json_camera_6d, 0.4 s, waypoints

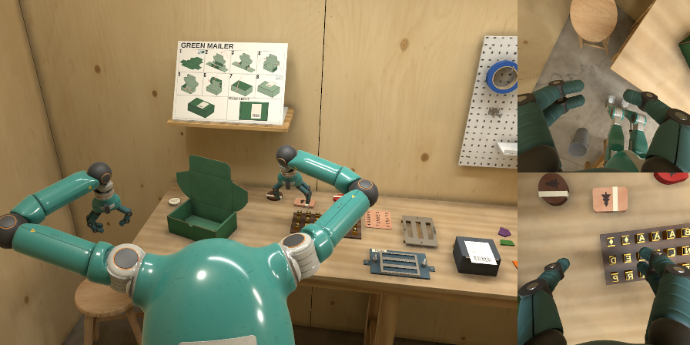R 129 94 1783, 14 66 74, 97 7 -25, 100, tips 0 -60 146, 12 58 148, -12 58 147. L -497 185 1582, -4 78 63, 93 -19 30, 51, tips 0 35 132, 12 -33 132, -12 -33 132. Base. Camera 1863, -2 -88 -47
{"right": {"position": [0.129, 0.094, 1.783], "rotation": [0.216, -0.751, 0.624, 0.966, 0.070, -0.250], "gripper": 0.100, "thumb": [0.000, -0.060, 0.146], "index": [0.012, 0.058, 0.148], "middle": [-0.012, 0.058, 0.147]}, "left": {"position": [-0.497, 0.185, 1.582], "rotation": [-0.353, -0.601, 0.717, 0.935, -0.192, 0.299], "gripper": 0.051, "thumb": [0.000, 0.035, 0.132], "index": [0.012, -0.033, 0.132], "middle": [-0.012, -0.033, 0.132]}, "base": [0.000, 0.000, 0.000]}

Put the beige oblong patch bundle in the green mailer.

{"right": {"position": [0.187, 0.092, 1.920], "rotation": [0.240, -0.781, 0.576, 0.954, 0.081, -0.288], "gripper": 0.106, "thumb": [0.000, -0.062, 0.146], "index": [0.012, 0.061, 0.147], "middle": [-0.012, 0.061, 0.146]}, "left": {"position": [-0.497, 0.185, 1.583], "rotation": [-0.353, -0.601, 0.717, 0.935, -0.192, 0.299], "gripper": 0.051, "thumb": [0.000, 0.034, 0.132], "index": [0.012, -0.033, 0.132], "middle": [-0.012, -0.033, 0.133]}, "base": [0.000, 0.000, 0.000]}
